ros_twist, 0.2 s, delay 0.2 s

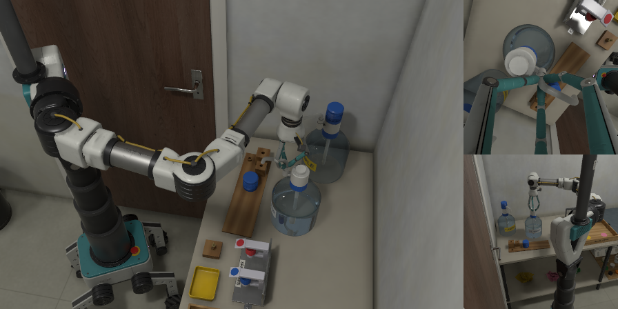R 651 -280 305, 1 0 -100, -87 49 -1, 6, tips 0 -8 197, 10 6 198, -7 5 198. Base. Camera 191 -1153 1531, 19 61 -77, 95 -31 -1

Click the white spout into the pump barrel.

twist: {linear: {x: 0.003, y: -0.001, z: 0.051}, angular: {x: 0.00, y: 0.00, z: 0.00}}
gripper: {position: 0.014}
thumb: {thumb_x: 0.000, thumb_y: 0.000, thumb_z: 0.000}
index: {index_x: 0.000, index_y: 0.000, index_z: 0.000}
middle: {middle_x: 0.000, middle_y: 0.000, middle_z: 0.000}
cmd_vel: {linear: {x: -0.002, y: 0.000}, angular: {z: 0.00}}
